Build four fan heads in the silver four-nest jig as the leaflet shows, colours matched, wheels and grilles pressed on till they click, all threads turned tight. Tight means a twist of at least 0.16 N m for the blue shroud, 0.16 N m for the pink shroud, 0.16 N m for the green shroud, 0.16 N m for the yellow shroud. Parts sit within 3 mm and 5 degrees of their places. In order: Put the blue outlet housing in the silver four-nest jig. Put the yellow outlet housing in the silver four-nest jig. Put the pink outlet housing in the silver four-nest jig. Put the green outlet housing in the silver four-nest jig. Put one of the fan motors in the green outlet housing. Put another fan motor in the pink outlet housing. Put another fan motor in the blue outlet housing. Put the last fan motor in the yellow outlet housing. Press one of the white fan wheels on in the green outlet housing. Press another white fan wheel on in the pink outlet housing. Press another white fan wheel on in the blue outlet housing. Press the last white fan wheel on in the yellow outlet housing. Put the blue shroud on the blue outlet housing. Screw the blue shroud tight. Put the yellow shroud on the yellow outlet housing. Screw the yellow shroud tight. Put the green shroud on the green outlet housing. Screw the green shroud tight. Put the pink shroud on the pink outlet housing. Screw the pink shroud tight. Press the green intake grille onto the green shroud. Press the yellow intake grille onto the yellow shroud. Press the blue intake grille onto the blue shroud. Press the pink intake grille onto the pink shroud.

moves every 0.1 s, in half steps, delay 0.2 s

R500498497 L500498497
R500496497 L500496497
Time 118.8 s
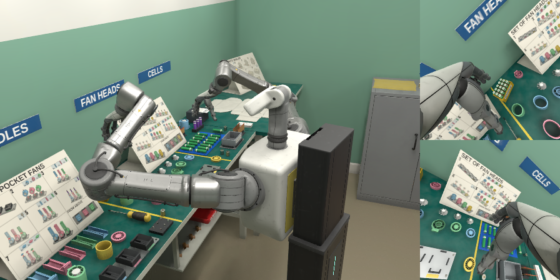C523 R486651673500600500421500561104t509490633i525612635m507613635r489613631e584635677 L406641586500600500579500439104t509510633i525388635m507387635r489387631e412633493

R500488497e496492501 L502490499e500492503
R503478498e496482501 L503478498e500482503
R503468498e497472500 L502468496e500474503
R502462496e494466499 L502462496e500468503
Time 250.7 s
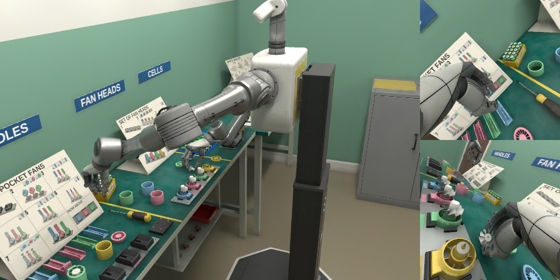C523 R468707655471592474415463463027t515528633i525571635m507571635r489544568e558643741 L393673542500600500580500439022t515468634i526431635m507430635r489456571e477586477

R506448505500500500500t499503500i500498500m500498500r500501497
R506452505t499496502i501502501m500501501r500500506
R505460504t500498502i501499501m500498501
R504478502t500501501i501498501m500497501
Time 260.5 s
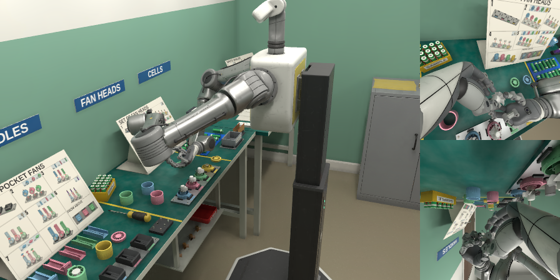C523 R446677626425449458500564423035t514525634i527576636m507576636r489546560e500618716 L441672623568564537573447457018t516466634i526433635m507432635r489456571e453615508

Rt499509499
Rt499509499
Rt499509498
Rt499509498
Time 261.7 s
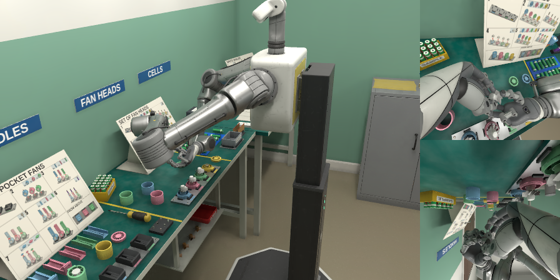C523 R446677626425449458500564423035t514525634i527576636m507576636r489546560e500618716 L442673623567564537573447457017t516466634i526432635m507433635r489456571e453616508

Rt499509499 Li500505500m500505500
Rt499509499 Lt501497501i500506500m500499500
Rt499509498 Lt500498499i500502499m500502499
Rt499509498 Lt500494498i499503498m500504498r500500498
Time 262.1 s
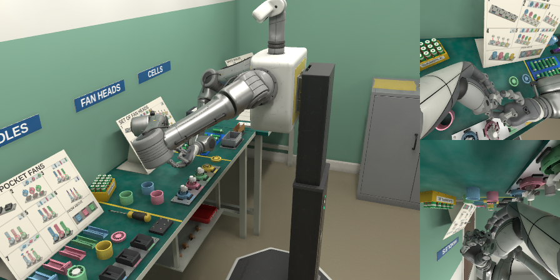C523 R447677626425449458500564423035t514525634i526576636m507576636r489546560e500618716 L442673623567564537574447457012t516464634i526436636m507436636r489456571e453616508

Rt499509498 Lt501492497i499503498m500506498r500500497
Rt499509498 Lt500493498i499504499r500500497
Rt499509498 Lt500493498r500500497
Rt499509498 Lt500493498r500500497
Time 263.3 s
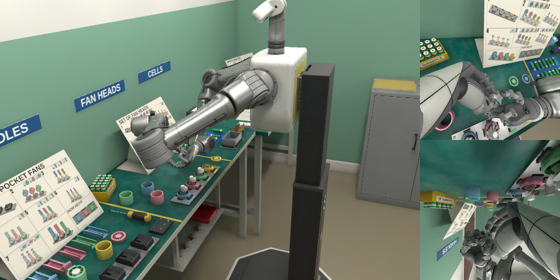C523 R446677626425449458500564423036t514524635i526576636m507576635r489546560e500618716 L442673623567564537573447457010t516463634i526437636m507436635r489455563e453616508

Rt500499500i500502500m500502500 Lt500495499i499503499m500504499r500499499
Rt499495500i500506500m500506500r500500501 Lt500495499r500499500
Rt499492500i500509500m500508500r500498505 Lt500495499r500500501
Rt499492500i499508500m500507500r500499506 Lt500494498
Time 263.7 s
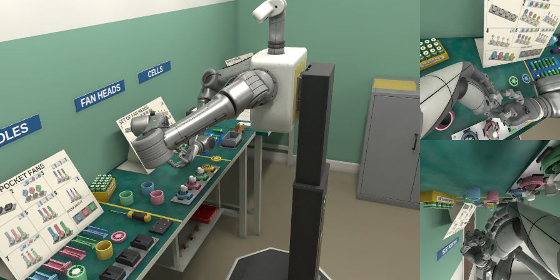C523 R446677626425449458500564423040t514523634i526579636m507579636r489546560e500618716 L442673623567564537573447457010t516464634i526437636m507436636r489454561e453616508

Rr500499506
Rt500498500r500499506
hold
R509504505r500499503
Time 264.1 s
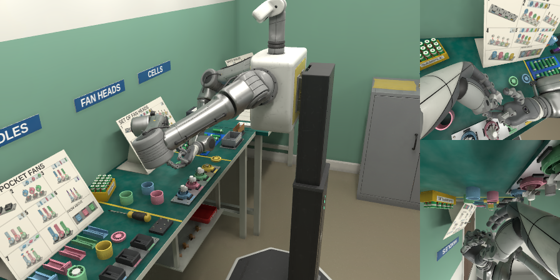C523 R446677626425449458500564423056t513515634i526587636m507587636r489545567e500618716 L442673623567564537573447457011t516464634i526438635m507437636r489454562e453616508

R521510511i500499500
R531518517
R537522522
R540522522
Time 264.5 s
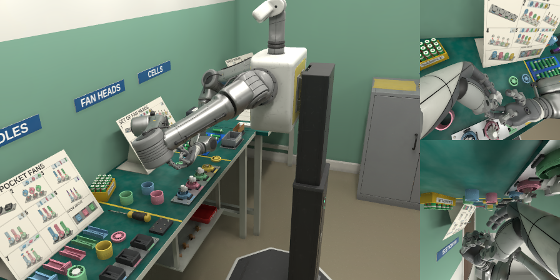C523 R449679627425449458500564423056t513515634i525587636m507587636r489543571e501619717 L442673623567564537573447457011t516464634i526438635m507437636r489454562e453616508

R535520519
R523514513
R509504505
hold
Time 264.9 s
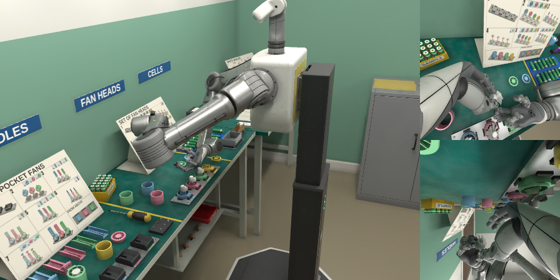C523 R456684632425449458500564423056t513515634i525587636m507587636r489543571e505622720 L442673624567564537573447457011t516464634i526438635m507437636r489454562e453616508

hold
hold
R491490495
R480482487
R468476482
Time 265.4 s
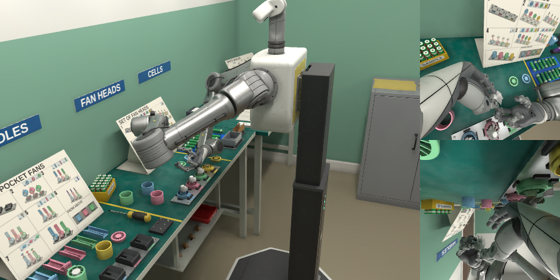C523 R456684632425449458500564423056t513515634i525587636m507587636r489543571e505623720 L442673623567564537573447457011t516464634i526438635m507437636r489454562e453616508

R463472478e474478480
R469474479 Le494492505
R479480486499500498500 L503498500498502501500
R496488498496502495500 L503496500498504507500
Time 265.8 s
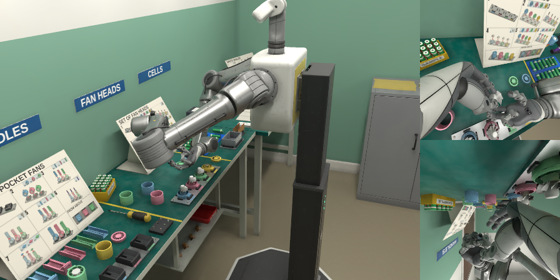C523 R449679628425449458500564423056t513515634i525587636m507587636r489543571e502620718 L442673623567564537573447457011t516464634i526438635m507437636r489454562e453616508

R510496510493506490500 L501496502495504514500
R518502514487510483500 L500498500491508522500
R520504513482514476500 L502498499491510527500
R520506513482516473500 L500498497490512530500
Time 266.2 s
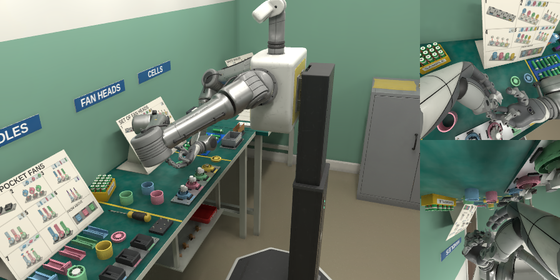C523 R448678628419453464501559419056t513515634i525587636m507587636r489543571e502619719 L441673623562572532577453456011t516464634i526438635m507437636r489454562e452614509

R520508513482514473500 L500498497489512531500
R520508513480514475500 L500498497489512531500
R520506513480516475500e520516513 L502498499489512531500
R520506513480516475500e520514513 L502498499489512531500
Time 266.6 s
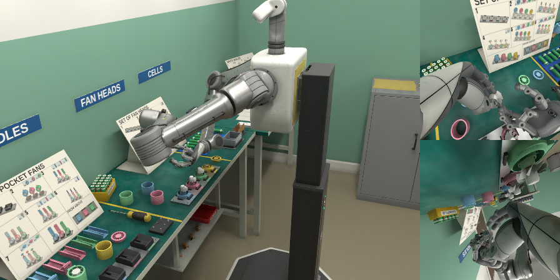C523 R451680631409465478503548413056t513515634i525587636m507587636r489543571e506622722 L440674622548585522581466453011t516464634i526438635m507436636r489454562e451614510

R519506511480516475500e520514513 L502500499489512531500
R517508512480516475500 L502500499489512531500
R518506514480514475500 L503502498489512531500t500493498i500502499m499504498
R518504514480514475500 L504504499490512530500t501492498
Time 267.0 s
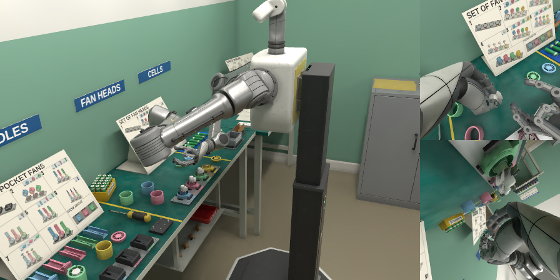C523 R454682634402482494500534406056t513515634i525587636m507587636r489543571e511626725 L439674621528595511583482447011t516464634i526438635m507436636r489454562e451616512

R517504512480516475500 L506506501490512530500t501492498i499503499r500500499
R517506512482516473500e517506512 L504506499491510525500t501492498
R517506512480514475500e514502512 L506506501493506518500t500492498r500499499
R515506513480516475500e517504512 L503504500497502510500t500492498r500499499
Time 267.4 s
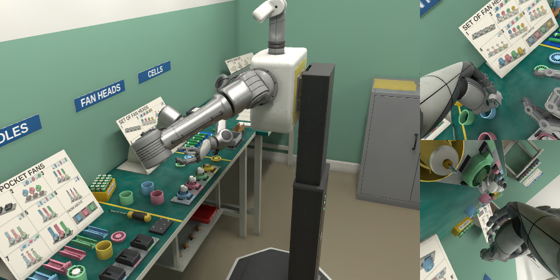C523 R457685638400502507494521402056t513515634i525587636m507587636r489543571e516628729 L438675620506600502581496441010t516463634i526437635m506437635r489454562e451619514

R515504513480516475500e518504514
R515504513480514475500e518500514 L503498500
R515504513480516475500e517498515 Lt500492498
R514504515482516473500 Lt500492498
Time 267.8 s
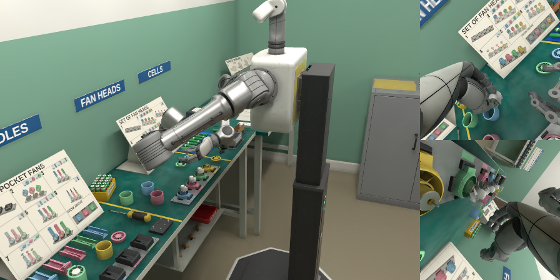C523 R461687641405526517485506401056t513515634i525587636m507587636r489543571e521629732 L438676620500600500580500440010t516463634i525437635m506437635r489453560e451621516

R515506513482514473500 Lt500492498
R514506515480516475500 Lt500492498
R512504516480516475500 Lt500492498
R514504515480514475500e509488515 Lt500492497
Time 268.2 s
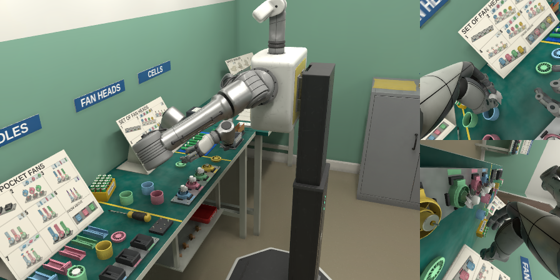C523 R464689644413545522475498403056t513515634i525587636m507587636r489543571e524629735 L438676620500600500580500440010t516463634i525437635m506437635r489453560e451621516

R514504515480516475500 Lt500492497
R514504515481516472500 Lt500493497
R512506516482514473500 Lt500493498
R512506516482516476500 Lt499493498
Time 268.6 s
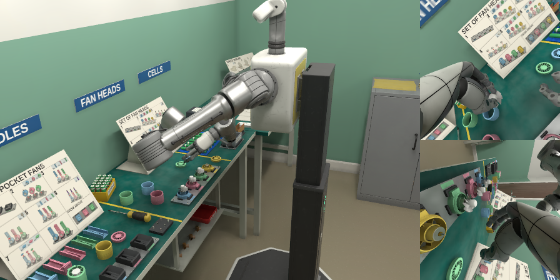C523 R467692648427565523462490408056t513515634i525587636m507587636r489543571e527628738 L438676620500600500580500440010t516463634i525437635m506436635r489453560e451621516

R511506514482516476500e510488513 Lt499492498
R510508513484512479500e506486511 Lt499492498i500503499
R506508508489508486500 Lt499495499i500502500m500503499
Lt499495499r500501501
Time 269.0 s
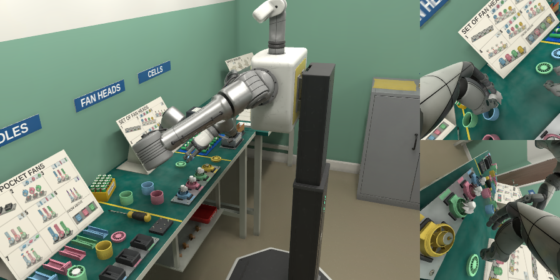C523 R470694651445581519449486415056t513515634i525587636m507587636r489543571e530625742 L438676620500600500580500440010t516463634i526437635m506437635r489453560e451621516

R503500500 Lt499495499r500501502
Lt499494499
Lt499494498
R501496502500500500500 Lt499494498
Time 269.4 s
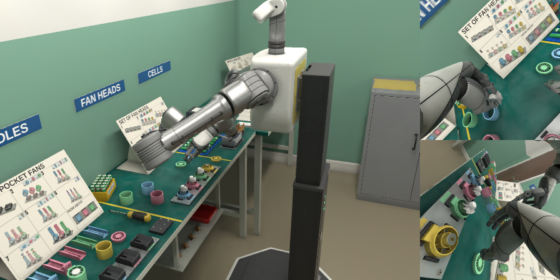C523 R470695652448583519447485417056t513515634i525587636m507587636r489543571e531625742 L438676620500600500580500440010t516464634i526437636m506436636r489454562e451621516

R504486515500504497500 Lt499495498
R506474534498510494500 Lt499495499
R509470564495518491500 Lt499495499
R513472589494524489500e550448545 Lt499494499
